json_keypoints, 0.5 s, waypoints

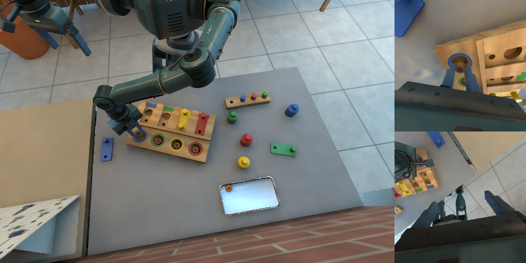R 364 -203 315, 0 0 -100, 0 -100 0, 110. L 500 -3 57, 12 22 -97, -89 46 0, 23. Base. Camera 694 323 728, -36 -13 -92, -28 96 -3
{"right": {"points": [363.5, -203.5, 435.1, 363.6, -138.5, 315.0, 363.6, -268.5, 315.1]}, "left": {"points": [485.6, -29.5, 172.8, 480.4, 7.4, 56.8, 518.8, -12.5, 56.7]}, "base": [0.0, 0.0, 0.000]}

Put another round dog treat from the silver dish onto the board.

{"right": {"points": [363.5, -203.5, 435.1, 363.5, -138.4, 315.1, 363.5, -268.4, 315.0]}, "left": {"points": [485.6, -29.5, 170.1, 483.1, 5.8, 53.9, 516.2, -11.5, 53.9]}, "base": [0.0, 0.1, 0.000]}
